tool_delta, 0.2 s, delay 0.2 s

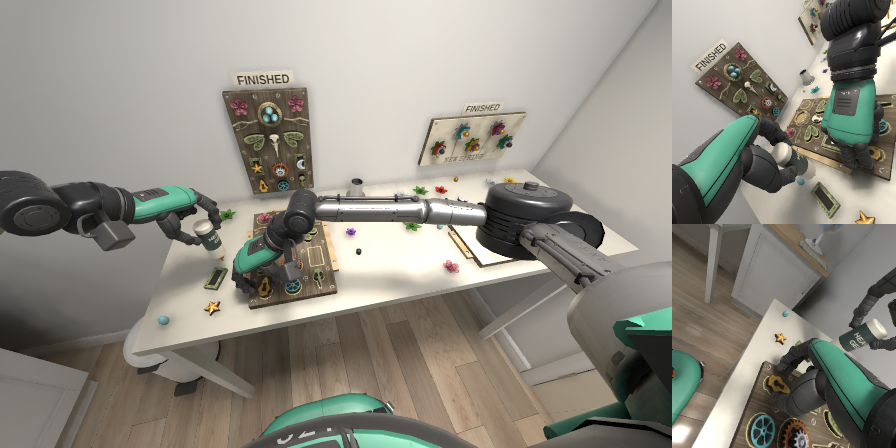R -155 449 245, 0 100 -2, -99 0 -10, 33, tips 15 23 125, 23 70 126, 7 71 125, -10 40 66, -21 40 59. L -259 338 302, 9 98 16, -47 19 -87, 28, tips 15 -25 124, 24 -68 125, 6 -68 125, -10 -43 56, -22 -42 51. Base. Head -12 42. Camera 498, 1 72 69, 100 -1 0

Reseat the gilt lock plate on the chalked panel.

R499501515500500504500t500500500i500500500m500500499r500499499l500500500 L500500500500500500485t501491498i499503500m500504499r500500500l501501501 B500500500 E500499
